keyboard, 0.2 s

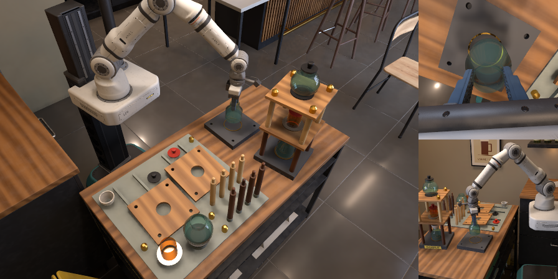R 131 915 1068, 0 100 0, -29 0 -96, 43. Camera 1082, 1 73 68, 100 -2 0

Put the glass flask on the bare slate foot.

> d4 w3 x10
